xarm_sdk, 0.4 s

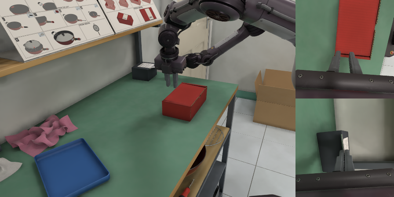R 789 -281 81, 96 21 -16, 17 0 99, 0. L 551 79 145, 3 -24 -97, -100 2 -4, 20. Base. Camera 231 885 512, 42 -79 -44, -89 -45 -5
right.set_servo_cartesian([788.7, -280.9, 80.9, 99.4, -2.1, 102.2])
right.set_gripper_position(1)
left.set_servo_cartesian([550.6, 78.9, 145.0, -177.9, -14.0, -91.9])
left.set_gripper_position(155)
base.move(0.0, 0.0, 0.0)

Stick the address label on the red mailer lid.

right.set_servo_cartesian([756.7, -273.5, 129.4, 99.8, -2.2, 102.2])
right.set_gripper_position(0)
left.set_servo_cartesian([550.1, 78.6, 145.4, -177.9, -14.0, -91.9])
base.move(0.0, 0.1, 0.0)
